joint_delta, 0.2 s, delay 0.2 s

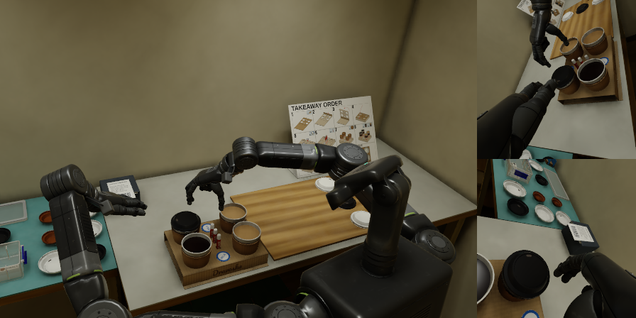R joints 109 8 -90 74 85 -62 29, 573 98 157, 0 0 -100, 76 65 0, 83, tips 15 -2 124, 23 96 125, 6 95 125, -10 40 63, -22 39 58. L joints 98 63 -58 72 110 -98 -47, 501 398 221, 0 0 -100, -43 90 0, 30, tips 56 -104 75, 26 -143 96, 4 -153 102, -18 -145 97, -40 -123 85. Torso joints 222. Base. Camera -311 611 933, 70 -49 -51, -54 -84 7

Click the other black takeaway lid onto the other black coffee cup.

R500673496653506503483503t500499501i500501500m500502501r500500502l501500501 L500500500498500499498499t500500500i500500500m500500500l500500500 B500500500
